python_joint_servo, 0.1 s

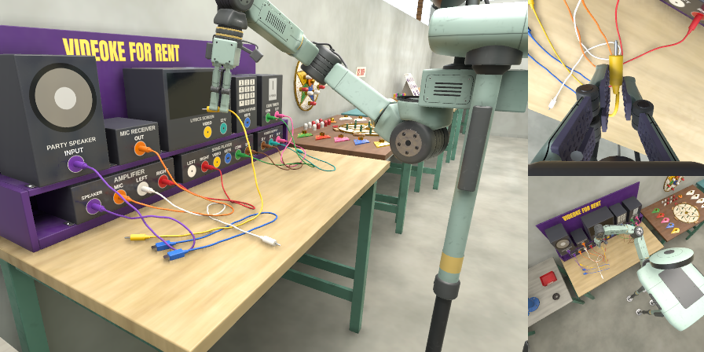R joints 18 118 -67 87 111 -106 52, 653 270 270, 14 7 -99, 43 -90 0, 13. Torso joints 562. Base. Camera 102 976 369, 49 -82 -31, -86 -52 1
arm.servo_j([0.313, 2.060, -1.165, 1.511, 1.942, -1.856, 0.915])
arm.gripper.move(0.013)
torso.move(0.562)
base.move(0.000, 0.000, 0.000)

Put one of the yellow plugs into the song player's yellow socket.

arm.servo_j([0.440, 2.069, -1.104, 1.548, 1.970, -1.896, 0.928])
arm.gripper.move(0.000)
torso.move(0.561)
